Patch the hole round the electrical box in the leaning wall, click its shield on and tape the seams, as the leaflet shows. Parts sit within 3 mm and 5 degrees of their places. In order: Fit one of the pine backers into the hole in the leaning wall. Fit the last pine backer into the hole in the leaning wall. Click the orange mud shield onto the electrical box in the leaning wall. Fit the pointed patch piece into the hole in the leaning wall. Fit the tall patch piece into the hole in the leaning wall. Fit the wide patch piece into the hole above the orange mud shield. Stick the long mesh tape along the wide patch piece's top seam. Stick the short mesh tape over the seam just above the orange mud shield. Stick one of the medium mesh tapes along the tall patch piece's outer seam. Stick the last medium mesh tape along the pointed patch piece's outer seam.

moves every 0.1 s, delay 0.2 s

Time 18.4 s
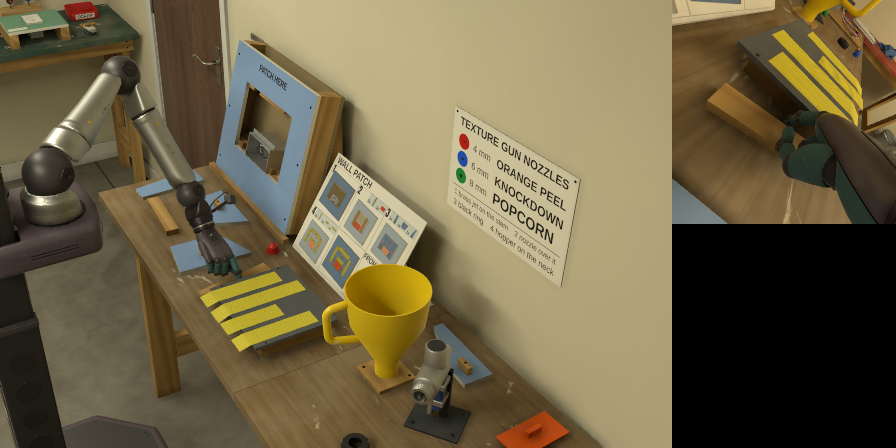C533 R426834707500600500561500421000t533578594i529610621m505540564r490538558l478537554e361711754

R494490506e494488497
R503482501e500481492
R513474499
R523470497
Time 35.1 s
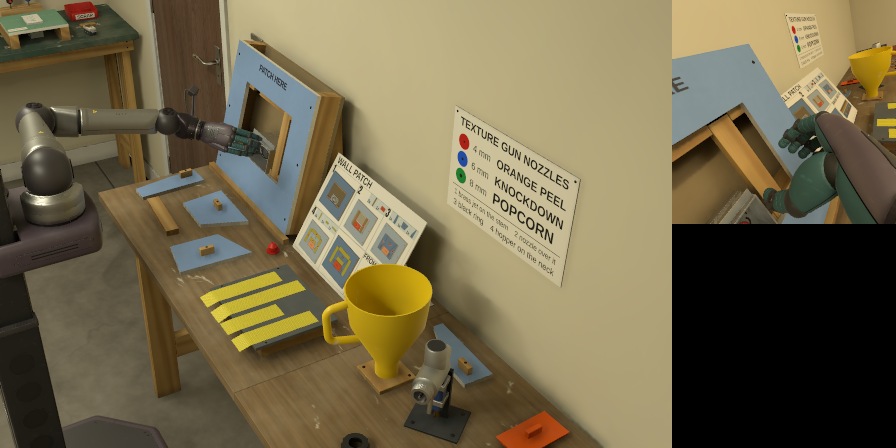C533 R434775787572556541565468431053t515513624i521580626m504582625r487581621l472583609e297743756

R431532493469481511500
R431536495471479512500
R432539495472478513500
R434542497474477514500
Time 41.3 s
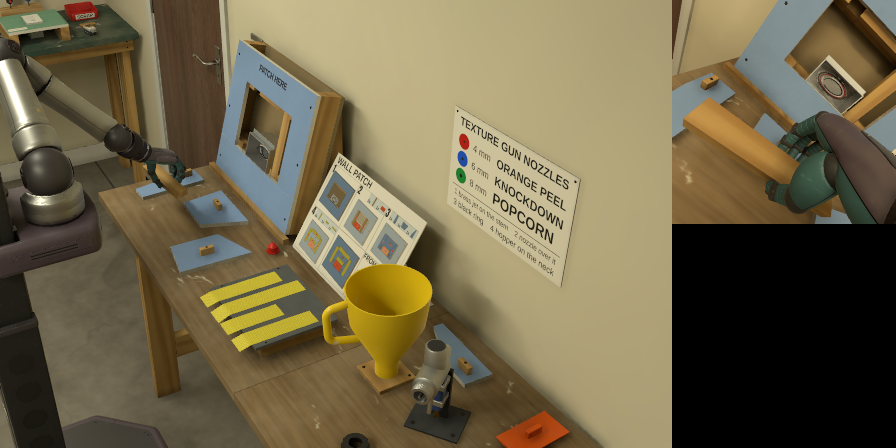C533 R383796790515597516567478571033t516521624i521569626m504569625r488568622l472565609e296694740

R543439536508472479500e522504515
R544444538507472477500e525512521
R543453539506472475500e527522527
R541461539505473474500e531528529
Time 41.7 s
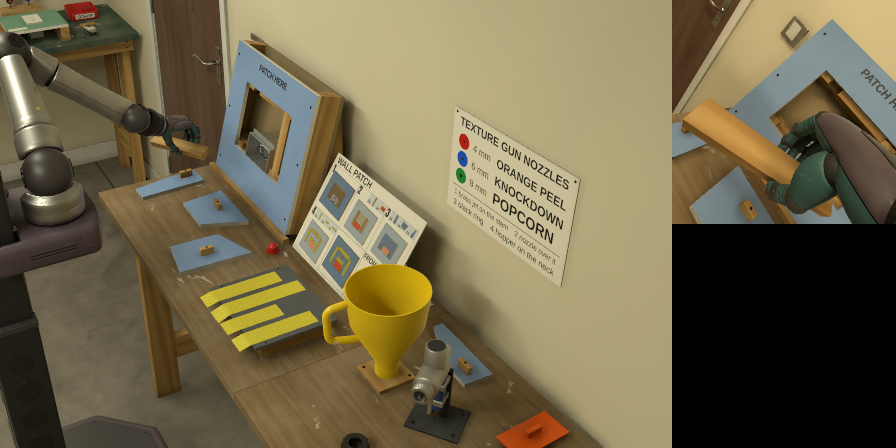C533 R397775802529590531535459584033t515521624i521569626m504569625r488568622l472565609e303693743

R538472538504473473500e533533530
R535481536503474472500e534538530
R530492533502475470500e532542528
R526501530501477469500e530545525
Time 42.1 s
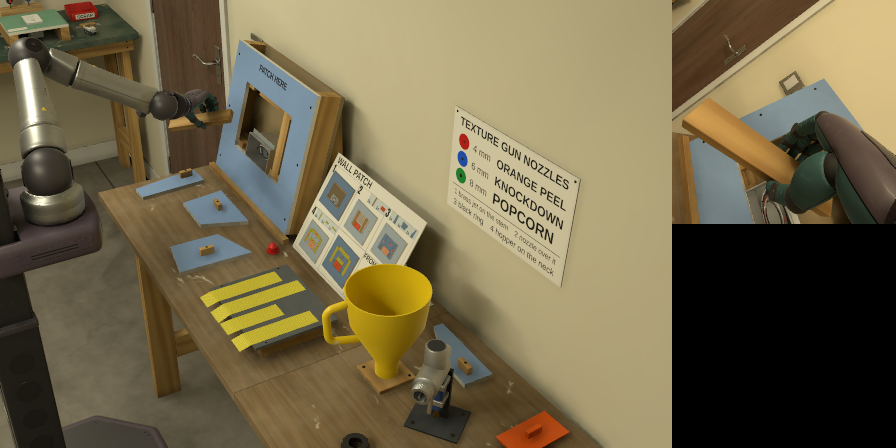C533 R409765814541580544500452588033t515521624i521569626m504569625r488568622l472565609e314702753

R521510526500478468500e527549522
R518515523499479468500
R516520520498481467500
R515523518498483466500
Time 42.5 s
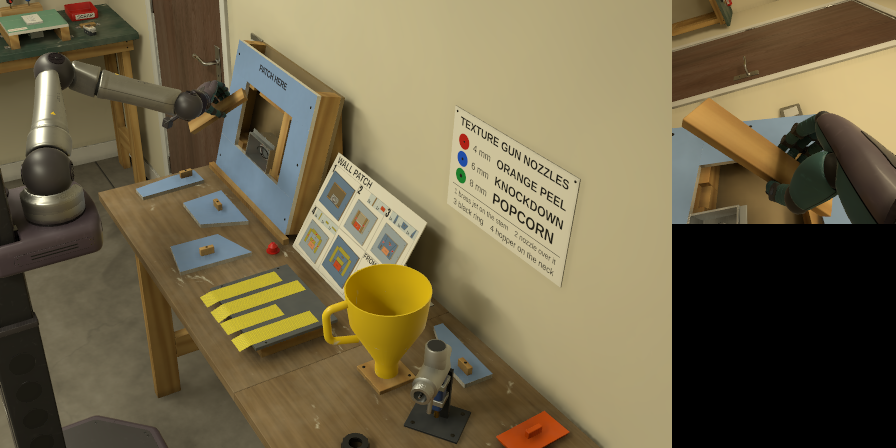C533 R418765825553563557461459582033t515521624i521569626m504569625r488568622l472565609e323717760

R515523514497485467500
R514520512497487470500
R511514508497490476500
R508509505498494483500
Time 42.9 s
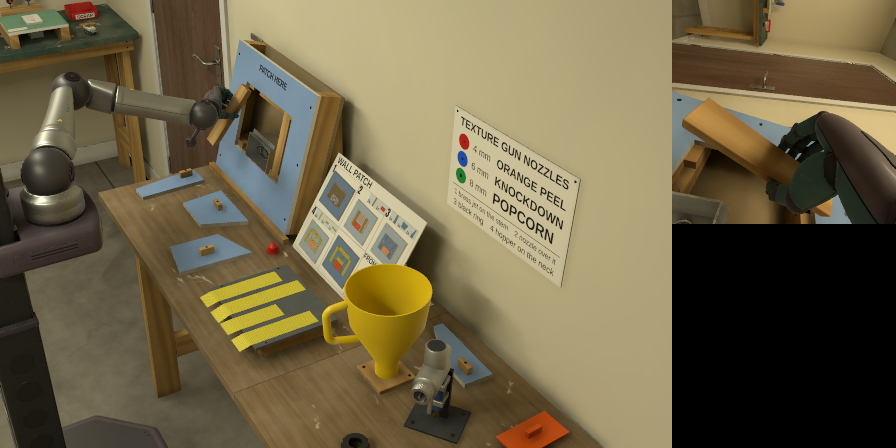C533 R424772832562541567432485572033t515521624i521569626m504569625r488568622l472565609e329731764

R504504502499497490500e503516501
hold
Rt498522494
hold
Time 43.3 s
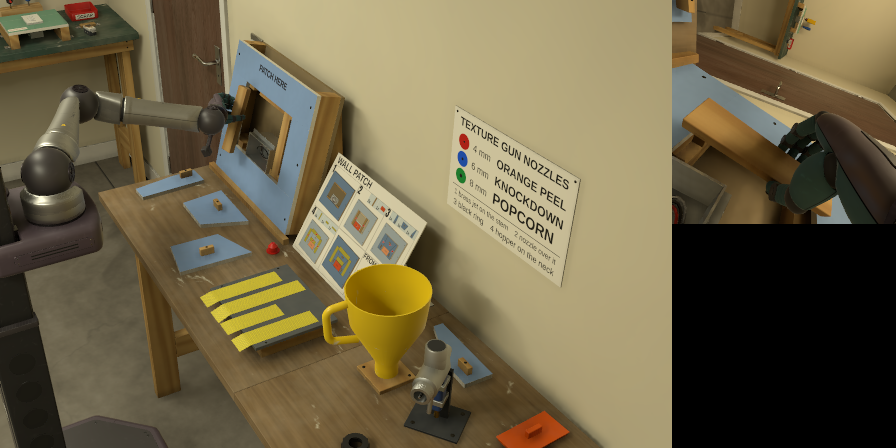C533 R426775834563533570427496568033t515521624i521569626m504569625r488568622l472565609e330737764

hold
R500499498
hold
hold
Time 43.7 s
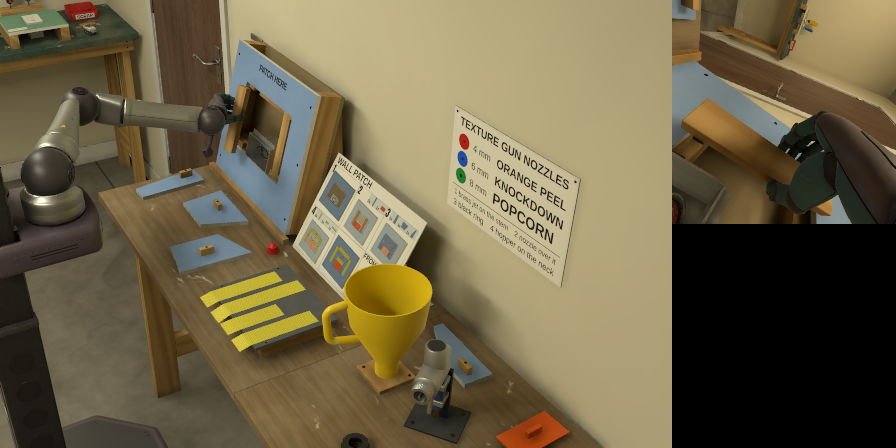C533 R427775834564533570427497568033t514521624i521569626m504569625r488568622l472565609e330738764

R500498498
R500498498
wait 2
R504500500502499500500
R508502502504499501500
R512502504504499501500
R513501506504499501500
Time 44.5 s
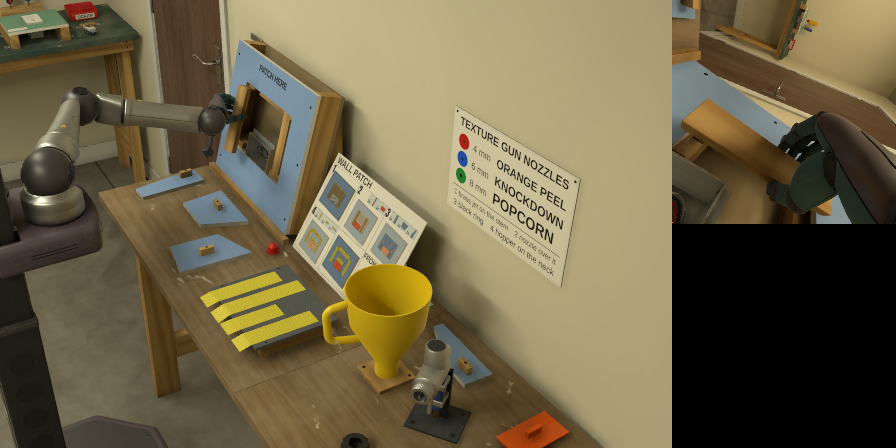C533 R428775834563532571427496568033t514521624i521569626m504569625r488569622l472565609e332738764

R511499505503499500500
R510499505503499498500t500522495r500495498
R509500504503500497500
R509502503503500496500
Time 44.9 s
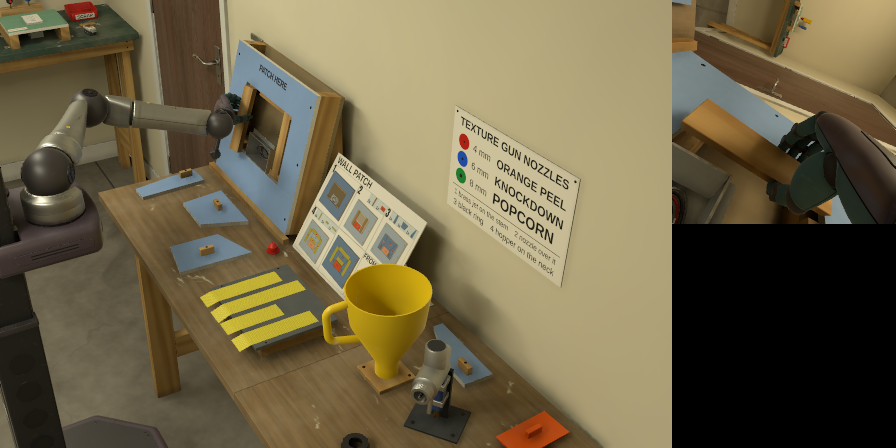C533 R432775837562529573426493567033t515521624i521569626m504569625r487568622l472565609e337739764

R509501501
R508500498502501498500r501497499
R507500497500504498500
R504500497499508498500
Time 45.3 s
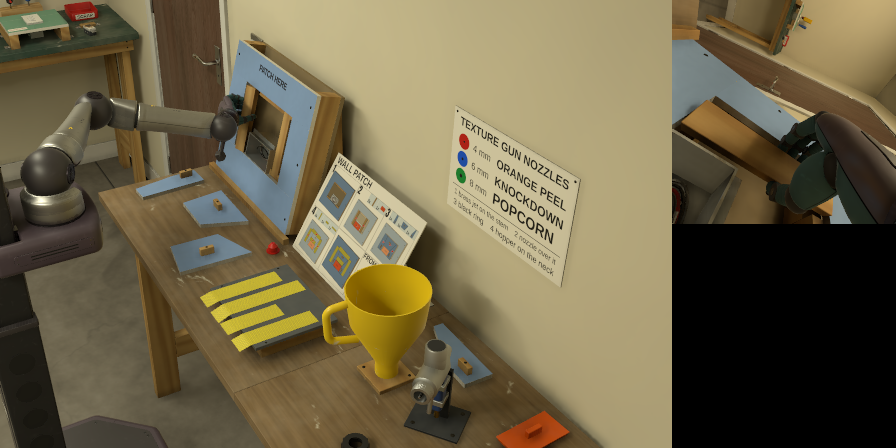C533 R435776837564525573426494567033t515521624i521569626m504569625r488569621l473565609e340741764

R502500500497515498500
R502500502496520497500
R503501504495522497500e468499500
R504502505496519497500e475501500
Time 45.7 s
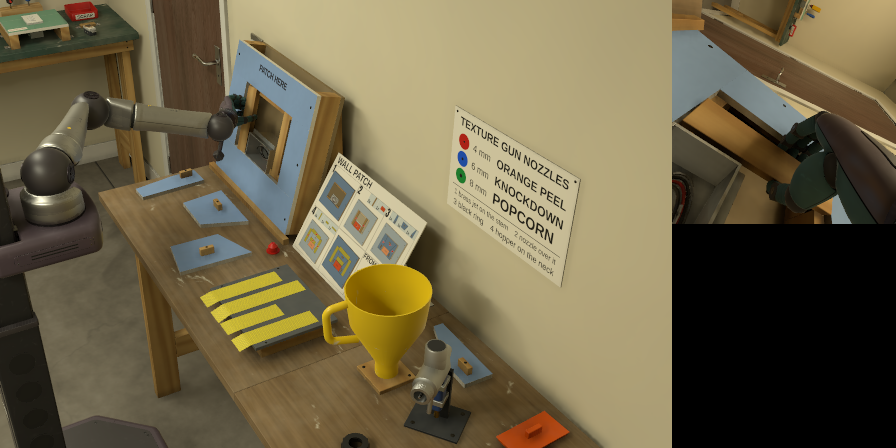C533 R435777838575525562437498577033t515522624i521570626m504570625r488569621l473565609e334740764

R507503505497513499500e487504499
R509503505e501504500
R509503504499503500500e505505500
R507502503e506503500
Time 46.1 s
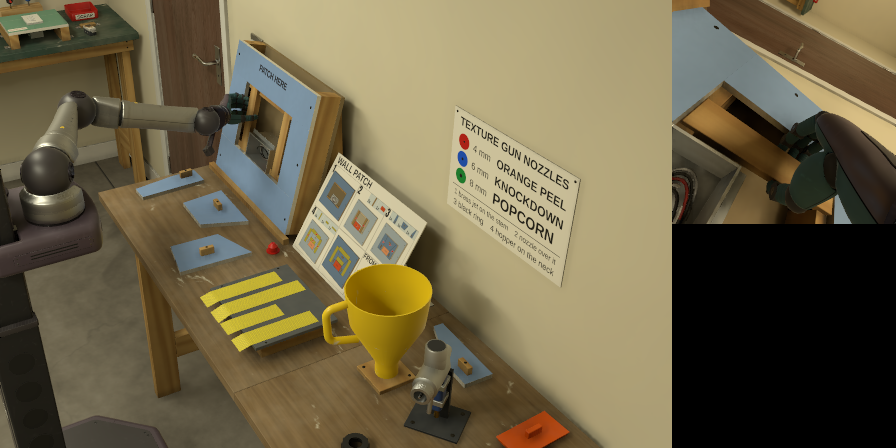C533 R438778840583526550448502586033t515522624i521570626m504570625r488569621l472565609e329741764

R504500501e504501500
R504500501
hold
hold
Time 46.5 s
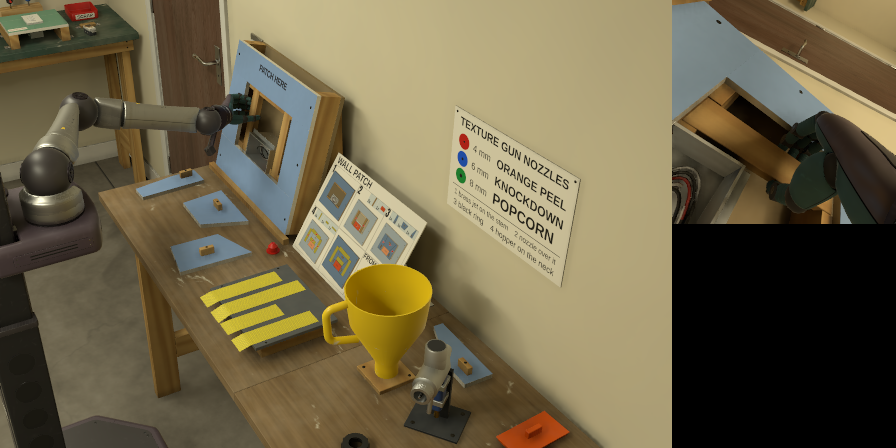C533 R438778840583526550448502586032t515522624i521570626m504569625r488569621l472565609e330741764

R505501501t501527492i499483495m501492498r500495499
R507501502t504545480i499473490m501486495r500493498
R509502503t507557466i498465484m501482493r500491497
R511502504t507557465i498465484r500490497
R512503505t509558463i497463483m500480492r500492498l500498500
